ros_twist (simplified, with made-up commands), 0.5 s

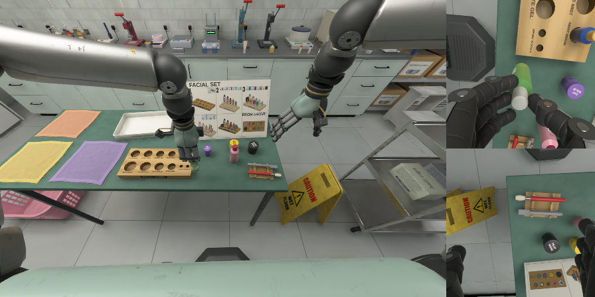R 496 -261 255, 0 0 -100, 0 100 0, 126, tips 0 -75 145, 23 74 147, 0 74 147, -23 74 147. L 478 105 169, 0 0 -100, 100 0 0, 15, tips 0 16 145, 23 -12 146, 0 -17 147, -23 -12 146. Base. Camera 132 -3 614, 64 -1 -77, -2 -100 0

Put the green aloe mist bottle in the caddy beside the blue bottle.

right_twist: {linear: {x: 0.000, y: 0.001, z: 0.000}, angular: {x: 0.00, y: 0.00, z: 0.00}}
right_gripper: {position: 0.126}
right_thumb: {thumb_x: 0.000, thumb_y: 0.000, thumb_z: 0.000}
right_index: {index_x: 0.000, index_y: 0.000, index_z: 0.000}
right_middle: {middle_x: 0.000, middle_y: 0.000, middle_z: 0.000}
right_ring: {ring_x: 0.000, ring_y: 0.000, ring_z: 0.000}
left_twist: {linear: {x: 0.066, y: 0.152, z: 0.001}, angular: {x: -0.01, y: 0.04, z: 0.00}}
left_gripper: {position: 0.001}
left_thumb: {thumb_x: 0.000, thumb_y: 0.005, thumb_z: 0.003}
left_index: {index_x: 0.000, index_y: -0.002, index_z: 0.000}
left_middle: {middle_x: 0.000, middle_y: -0.004, middle_z: 0.002}
left_ring: {ring_x: 0.000, ring_y: -0.002, ring_z: 0.000}
cmd_vel: {linear: {x: 0.000, y: 0.000}, angular: {z: 0.000}}
